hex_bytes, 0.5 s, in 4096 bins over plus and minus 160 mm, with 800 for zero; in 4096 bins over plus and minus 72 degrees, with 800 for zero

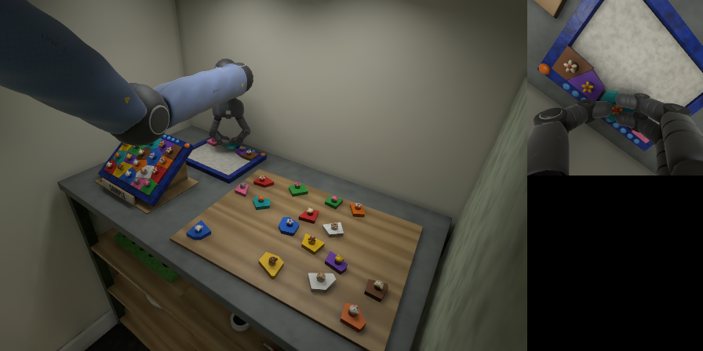R -117 519 1039, 0 100 1, -100 0 -5, 4, tips 0 -16 159, 15 10 160, -15 12 160. Base. Camera 563, 1 54 84, 100 -2 0

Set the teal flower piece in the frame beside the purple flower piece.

8087E38757FF8017B9FFF800800800800800800800800800800800800
